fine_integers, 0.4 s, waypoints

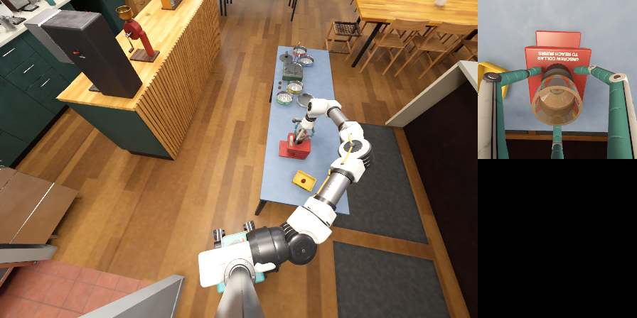R 598 -556 161, 0 0 -100, 64 -77 0, 72, tips 0 -42 199, 37 21 200, -37 21 200. Base. Camera 60 -25 1086, 46 -9 -89, -21 -98 -1
59802,-55557,16144,29542,10599,-60,7177,0,-4196,19910,3679,2141,19966,-3671,2106,19967,0,0,0

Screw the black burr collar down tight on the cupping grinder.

59776,-55559,16168,29372,11057,-110,6837,0,-3996,20010,3479,1941,19966,-3371,2006,19967,7,14,0
